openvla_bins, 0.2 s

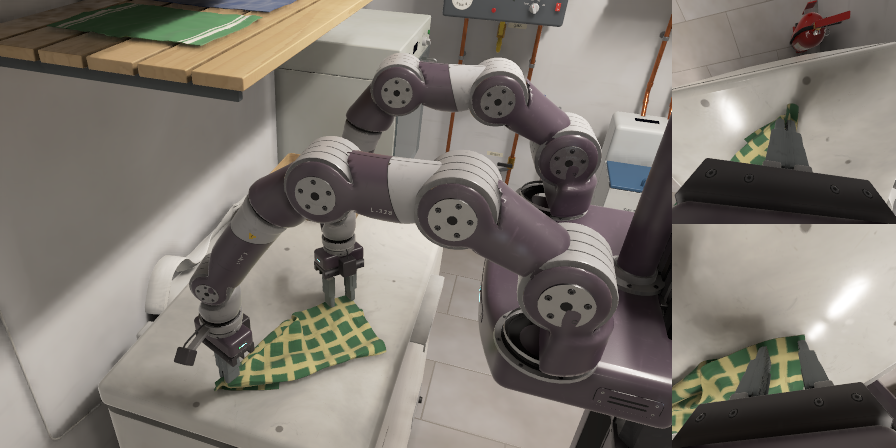R 9 157 1211, 2 88 47, 87 -25 42, 40. L -189 262 986, -2 80 60, -76 -41 51, 2. Base. Camera 812, 2 -84 -54

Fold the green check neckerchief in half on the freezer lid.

128 129 129 128 128 128 107 128 128 128 128 128 128 0 128 128 128
